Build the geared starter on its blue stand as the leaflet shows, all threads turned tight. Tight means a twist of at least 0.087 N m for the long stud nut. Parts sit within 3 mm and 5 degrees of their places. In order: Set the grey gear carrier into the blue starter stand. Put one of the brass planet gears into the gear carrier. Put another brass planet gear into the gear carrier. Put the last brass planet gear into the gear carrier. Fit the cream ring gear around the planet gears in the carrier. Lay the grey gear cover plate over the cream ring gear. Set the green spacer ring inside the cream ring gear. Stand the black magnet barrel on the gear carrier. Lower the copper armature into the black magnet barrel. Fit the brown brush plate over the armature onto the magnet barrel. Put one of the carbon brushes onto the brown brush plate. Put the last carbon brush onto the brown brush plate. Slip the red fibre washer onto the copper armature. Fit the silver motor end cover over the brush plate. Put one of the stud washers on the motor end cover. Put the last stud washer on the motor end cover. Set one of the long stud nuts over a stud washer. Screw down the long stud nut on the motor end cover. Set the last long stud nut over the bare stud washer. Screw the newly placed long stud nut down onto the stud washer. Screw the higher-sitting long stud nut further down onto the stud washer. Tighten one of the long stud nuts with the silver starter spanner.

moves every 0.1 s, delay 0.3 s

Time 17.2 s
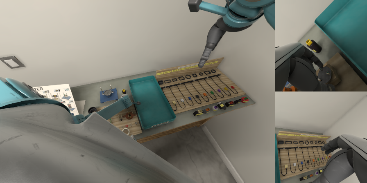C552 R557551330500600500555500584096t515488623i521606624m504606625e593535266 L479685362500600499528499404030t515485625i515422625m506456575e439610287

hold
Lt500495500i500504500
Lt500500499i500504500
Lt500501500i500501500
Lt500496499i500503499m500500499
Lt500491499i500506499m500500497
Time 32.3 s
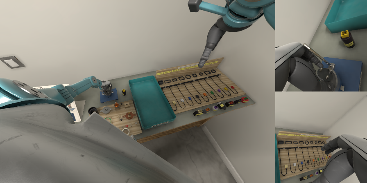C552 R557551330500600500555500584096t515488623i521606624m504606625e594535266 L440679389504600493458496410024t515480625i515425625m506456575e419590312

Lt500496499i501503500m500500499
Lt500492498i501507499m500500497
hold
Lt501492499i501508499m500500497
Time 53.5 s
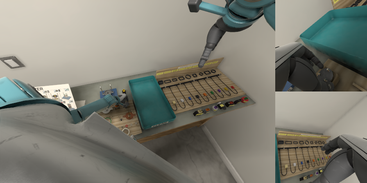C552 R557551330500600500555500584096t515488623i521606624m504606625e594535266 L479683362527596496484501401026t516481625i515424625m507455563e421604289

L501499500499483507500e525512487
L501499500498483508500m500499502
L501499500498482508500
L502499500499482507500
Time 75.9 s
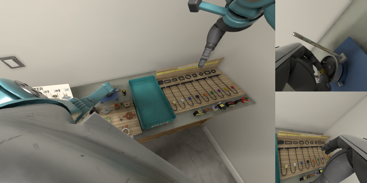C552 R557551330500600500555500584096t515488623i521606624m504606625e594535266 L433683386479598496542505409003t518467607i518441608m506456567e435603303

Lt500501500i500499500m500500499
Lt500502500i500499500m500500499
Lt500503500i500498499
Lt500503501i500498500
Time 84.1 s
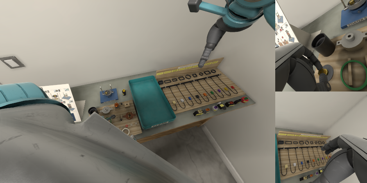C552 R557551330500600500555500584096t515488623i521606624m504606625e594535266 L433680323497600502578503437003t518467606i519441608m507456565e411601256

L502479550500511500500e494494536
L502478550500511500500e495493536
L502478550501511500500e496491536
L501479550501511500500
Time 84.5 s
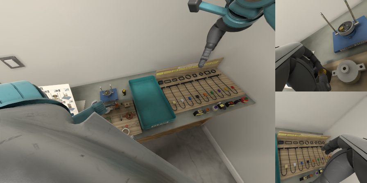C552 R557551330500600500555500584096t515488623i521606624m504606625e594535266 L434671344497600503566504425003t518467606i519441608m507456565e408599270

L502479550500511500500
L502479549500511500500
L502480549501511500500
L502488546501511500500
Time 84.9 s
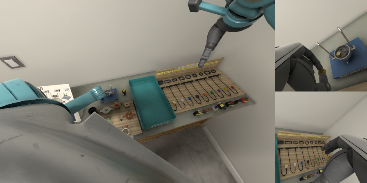C552 R557551330500600500555500584096t515488623i521606624m504606625e594535266 L434663365497600504553504415003t518467606i519441608m507456565e406596285

L501500540500509500500
L501519524500506500500
L501536509
L500545500
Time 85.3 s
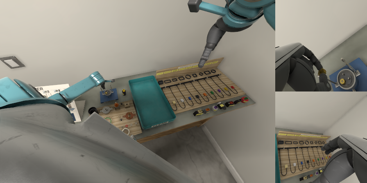C552 R557551330500600500555500584096t515488623i521606624m504606625e594535266 L435655386498600504539505408003t518467606i519441608m507456565e409592299

L500544498
L500537498
L501528499
L500516500
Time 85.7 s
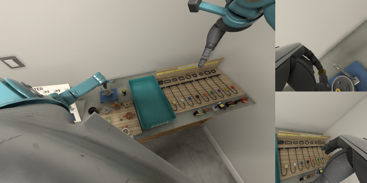C552 R557551330500600500555500584096t515488623i521606624m504606625e594535266 L435667392498600504534504406003t518467606i519441608m507456565e417595304

hold
L500500500
hold
hold
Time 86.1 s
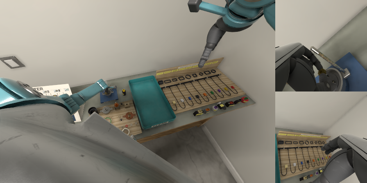C552 R557551330500600500555500584096t515488623i521606624m504606625e593535266 L435679392498600504534504406003t518467606i519441608m507456565e425598305

L500501499
L500503499
L500504499
L501504499
L501504500
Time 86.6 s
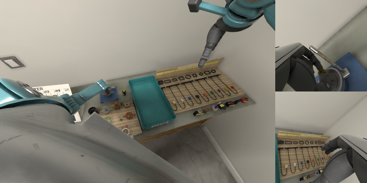C552 R557551330500600500555500584096t515488623i521606624m504606625e594535266 L435680392498600504534505406003t518467606i519441608m507456565e425598305

hold
L499501500
L498501500
L498502501
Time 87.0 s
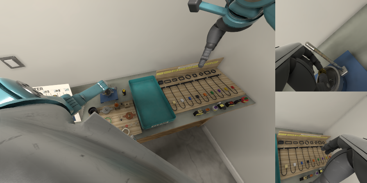C552 R557551330500600500555500584096t515488623i521606624m504606625e594535266 L436681392498600504534505406003t518467606i519441608m507456565e426599305

hold
L500501500
L500501499
L500503499
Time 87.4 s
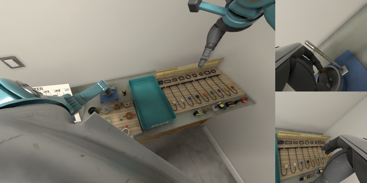C552 R557551330500600500555500584096t515488623i521606624m504606625e594535266 L435682392498600504534505406003t518467606i519441608m507456565e427599306

L500504500
L500504500
L500500500
hold
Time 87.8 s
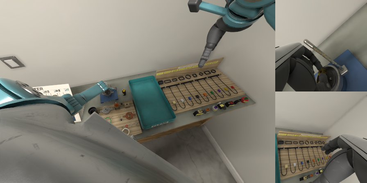C552 R557551330500600500555500584096t515488623i521606624m504606625e594535266 L435682392498600504534505406003t518467606i519441608m507456565e427599306

hold
hold
hold
hold
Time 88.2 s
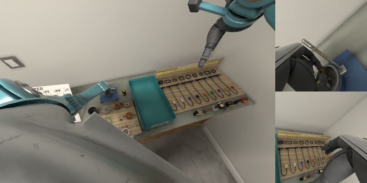C552 R557551330500600500555500584096t515488623i521606624m504606625e594535266 L435683392498600504534505406003t518467606i519441608m507456565e427599306

L499500500t500498499m500499499
Lt500499499i500502499
Lt500501500i500499500m500501500
Lm500501501
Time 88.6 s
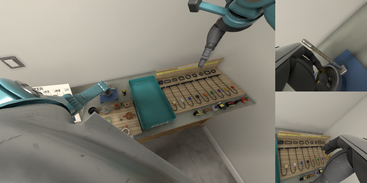C552 R557551330500600500555500584096t515488623i521606624m504606625e593535266 L435683392498600504534505406003t518467606i519441608m507456565e427599306

L500499500t500502500i500498500
Lt500503500i500498500
Lt500503500i500497500
L500498500i500497500m500500501
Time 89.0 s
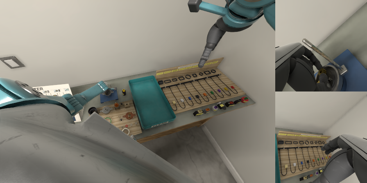C552 R557551330500600500555500584096t515488623i521606624m504606625e593535266 L435683392498600504534505406004t518467606i518440608m507456565e427599306

L500494500t499500500m500500504
L500488500m500500506
L500478500i499500499m500500506
L500468500m500500505
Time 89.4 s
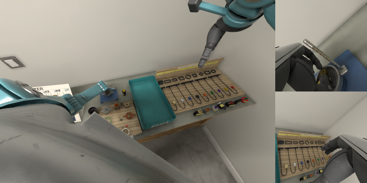C552 R557551330500600500555500584096t515488623i521606624m504606625e594535266 L435682392498600504534505406009t518471606i518437608m507456566e427599306

L500458500i499500500
L500454500
L500461500
L500473500
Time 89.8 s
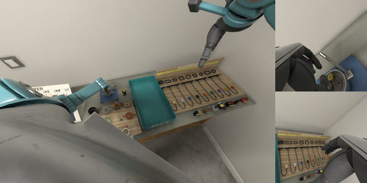C552 R557551330500600500555500584096t515488623i521606624m504606625e594535266 L435674392498600504534505406008t517470606i518436607m507457572e421597304

L500486500
L500495500
hold
hold
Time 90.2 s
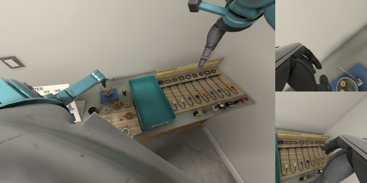C552 R557551330500600500555500584096t515488623i521606624m504606625e594535266 L435658392498600504534505406008t517470606i518436608m507457574e413593302

L501503489500497500500t500503501i500498500
L502507477500494500500
L502511463500492500500t500502500e493508476
L503513453500489500500e493509470
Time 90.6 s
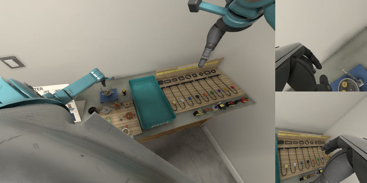C552 R557551330500600500555500584096t515488623i521606624m504606625e594535266 L435656392498600504534505406008t517470606i518436608m507457574e412593302

L504515447499488500500
L504516447499488500500
L503516447500488500500
L503515447500487500500
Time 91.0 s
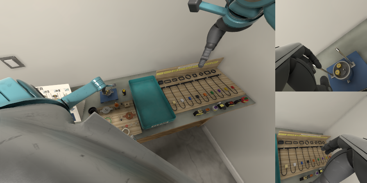C552 R557551330500600500555500584096t515488623i521606624m504606625e594535266 L436661375497600504547505412012t517472606i518434608m507457574e410596293

L504515447499487500500
L504515447499488500500e506506465
L504516447500488500500e506504465
L504516447500488500500
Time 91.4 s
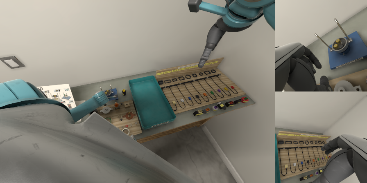C552 R557551330500600500555500584096t515488623i521606624m504606625e594535266 L438667352497600503562504421012t517472606i518434608m507457574e410601277

L504515447499487500500
L504515447499487500500
L504516448500488500500
L503517452500489500500e511497471
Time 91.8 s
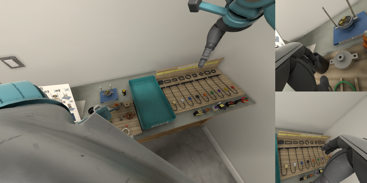C552 R557551330500600500555500584096t515488623i521606624m504606625e594535266 L439674330497600502575504434012t517472606i518434608m507457574e413603262

L502519467500492500500e508499485
L501521484e504502500
L501515496e501503505
hold
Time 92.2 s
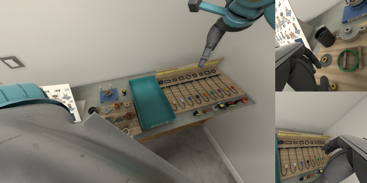C552 R557551330500600500555500584096t515488623i521606624m504606625e593535266 L441680310497600502585504447012t517472606i518434608m507457574e418602247

hold
hold
L500507500
L500515500
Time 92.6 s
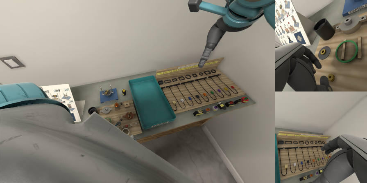C552 R557551330500600500555500584096t515488623i521606624m504606625e594535266 L441685307497600502586504448012t517472606i518434608m507457574e420603247

L500519500
L500518500
L500514500e503503508
L500509500e499502509
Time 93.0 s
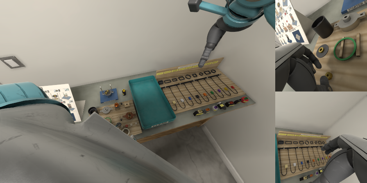C552 R557551330500600500555500584096t515488623i521606624m504606625e594535266 L441689307497600502586504448012t517472606i518434608m507457574e421604248

L500505500e498500506
hold
hold
hold
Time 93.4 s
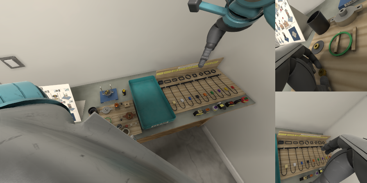C552 R557551330500600500555500584096t515488623i521606624m504606625e593535266 L441694307497600502586504448012t517472606i518434608m507457574e422605251

Lt500495501i500505500
hold
hold
Li501505500
Li501505500
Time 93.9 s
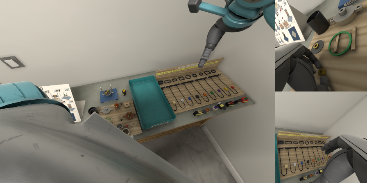C552 R557552330500600500555500584096t515488623i521606624m504606625e594535266 L441695307497600502586504448011t517472606i517434608m507457574e422605251

Lt501498500i501505500
Lt501500499i500501499
Lt501499498i500502498m500500499
Lt500497498i500503498m500500497
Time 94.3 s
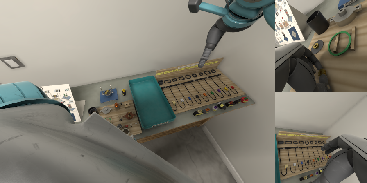C552 R557552330500600500555500584096t515488623i521606624m504606625e593535266 L441694307497600502586503448005t517469607i518441608m507457574e422605251

Li500503499
Lm500500497
Li501504499m500500497
Lt500498499m500500497
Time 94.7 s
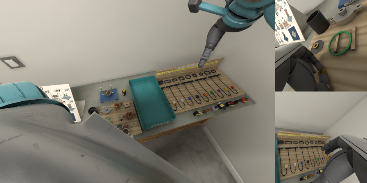C552 R557552330500600500555500584096t515488623i521606624m504606625e594535266 L441695307497600502586504448004t518468606i518442607m507457573e422605251

Lm500500497
hold
L500500501m500500497
L500496502
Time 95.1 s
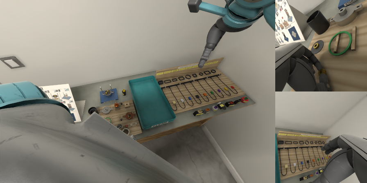C552 R557552330500600500555500584096t515488623i521606624m504606625e594535266 L441695307497600502586504448003t518467606i519442608m507457568e422605251

L500492506500502500500
L499486518500507500500m500499499
L499481532500512500500
L499477543500516500500
L499476548500518500500
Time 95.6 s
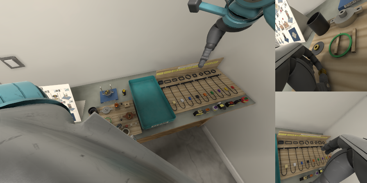C552 R557552330500600500555500584096t515488623i521606624m504606625e594535266 L441693308497600502585504448003t518467606i519441608m507456565e421605251

L499475550500518500500e478491533
L499474549500518500500e478489536
L499474550500518500500e479487536
L499474549501518500500e481485535
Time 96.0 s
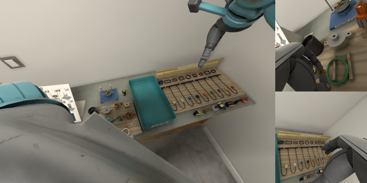C552 R557552330500600500555500584096t515488623i521606624m504606625e594535266 L441684324497600502572504431003t518467606i519441608m507456565e414603260

L499474550501518500500
L499474549500519500500
L498474549500519500500
L498474549500518500500
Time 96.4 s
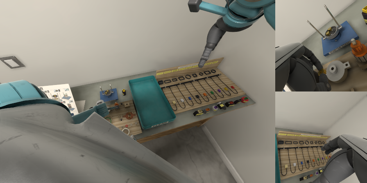C552 R557551330500600500555500584096t515488623i521606624m504606625e594535266 L440673345497600503552504415003t518467606i519441608m507456565e406598275

L499474549501518500500
L499476549501518499500
L499483547500517499500
L498493542500515500500
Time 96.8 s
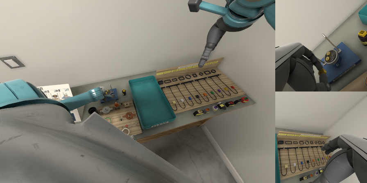C552 R557551330500600500555500584096t515488623i521606624m504606625e594535266 L440662366498600504527504404003t518467606i519441608m507456565e400589290

L499514526500510500500
L499534510
L500545500
L501545499
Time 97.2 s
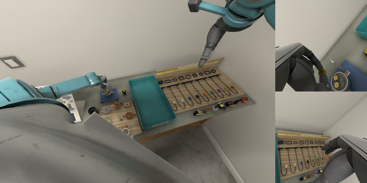C552 R557551330500600500555500584096t515488623i521606624m504606625e594535266 L439655385499600504503504400003t518467606i519441608m507456565e400581303

L501538499
L500529499
L500516499
L500506499
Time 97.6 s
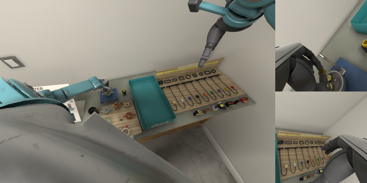C552 R557551330500600500555500584096t515488623i521606624m504606625e594535266 L439671388500600504499504400003t518467606i519441608m507456565e410589305

hold
hold
hold
L500501500
